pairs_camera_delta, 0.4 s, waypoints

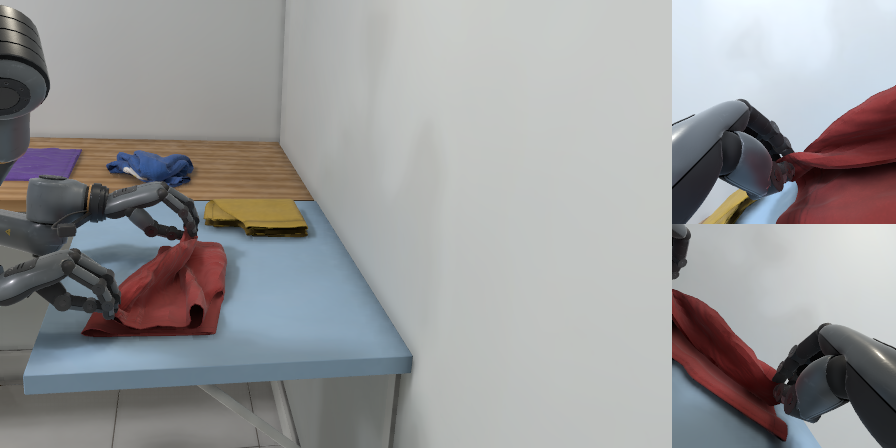R -314 112 971, 70 60 38, 68 -72 -10, 0, tips 17 45 120, 24 57 124, 6 55 123, -13 52 121. L -259 16 1212, 66 65 38, -72 69 7, 0, tips 16 -43 121, 25 -59 125, 6 -61 126, -13 -52 121. Base. Camera 478, 7 -94 -32

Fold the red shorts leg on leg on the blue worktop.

R: position x=+0 y=+1 z=-1 thumb thumb_x=+4 thumb_y=+26 thumb_z=-15 index index_x=-2 index_y=-20 index_z=-9 middle middle_x=+0 middle_y=-8 middle_z=-4 ring ring_x=+0 ring_y=+0 ring_z=+0 | L: position x=+2 y=+6 z=+2 rotation rx=-0.9 ry=-2.1 rz=+6.0 grip=-1 thumb thumb_x=+6 thumb_y=-28 thumb_z=-15 index index_x=-2 index_y=+22 index_z=-10 middle middle_x=+0 middle_y=+14 middle_z=-7 ring ring_x=+0 ring_y=+0 ring_z=+0 | base forward=+0 left=+0 turn_left=+0.0
